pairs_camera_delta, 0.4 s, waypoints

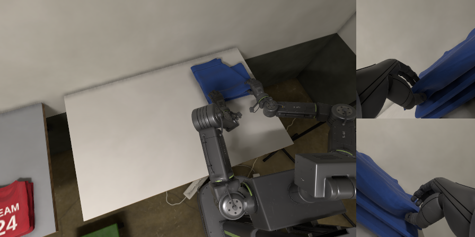R 390 -182 1191, -23 -27 93, -24 -91 -33, 25, tips 13 21 104, 18 58 106, 2 58 106, -11 60 103, -23 65 93. L 204 -118 1163, -22 -28 93, 24 91 33, 26, tips 14 -22 104, 18 -60 105, 4 -60 106, -11 -61 103, -24 -62 92. Base. Camera 1080, 1 -40 -92

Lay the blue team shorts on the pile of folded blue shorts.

R: position x=+17 y=+27 z=-56 rotation rx=-14.5 ry=+5.0 rz=-2.3 grip=+12 thumb thumb_x=+0 thumb_y=-6 thumb_z=+0 index index_x=+0 index_y=+6 index_z=+0 middle middle_x=+1 middle_y=+6 middle_z=-1 ring ring_x=+1 ring_y=+5 ring_z=-1 little little_x=+0 little_y=+2 little_z=-1 | L: position x=+17 y=+29 z=-56 rotation rx=-14.3 ry=+4.1 rz=-2.4 grip=+12 thumb thumb_x=-1 thumb_y=+8 thumb_z=+1 index index_x=+0 index_y=-4 index_z=+0 middle middle_x=-1 middle_y=-4 middle_z=+0 ring ring_x=+1 ring_y=-4 ring_z=-1 little little_x=+1 little_y=-5 little_z=-1
